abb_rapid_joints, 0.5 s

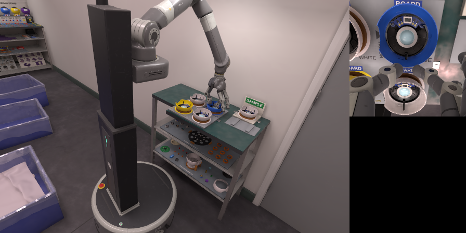R joints -18 58 -34 111 52 37 10, 534 -97 95, -1 -1 -100, 19 -98 0, 16, tips 0 -21 176, 30 97 176, 0 19 178, -30 97 175. Torso joints 929. Base. Camera -406 -824 674, 55 65 -53, 79 -60 9
MoveAbsJ [-17.6,57.6,-33.9,111.2,52.1,37.1,9.6], vmax, fine, tool0;
g_MoveTo 16.0;
Set_thumb [0.0,-20.6,175.6];
Set_index [30.3,96.9,175.7];
Set_middle [0.0,18.7,178.0];
Set_ring [-30.3,97.2,175.2];
Set_torso [929.1];
Set_base [0.0,0.0,0.0];

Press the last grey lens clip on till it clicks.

MoveAbsJ [-18.6,62.2,-35.3,101.6,47.2,42.7,15.2], vmax, fine, tool0;
g_MoveTo 16.3;
Set_thumb [0.0,-21.0,175.7];
Set_index [30.3,96.8,175.7];
Set_middle [0.0,18.6,178.0];
Set_ring [-30.3,96.3,175.4];
